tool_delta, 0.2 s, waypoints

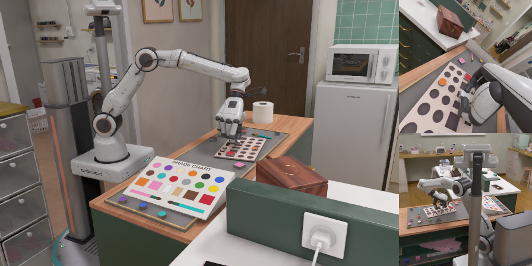R 138 500 1306, 0 100 -1, -40 -1 -92, 4, tips 25 49 154, 25 85 156, 9 64 89, -14 60 80, -32 60 73. Base. Camera 535, -1 33 95, 100 4 0

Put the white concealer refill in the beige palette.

R499477505501500498496t501506497i501494497m500500500r500500500l501500500
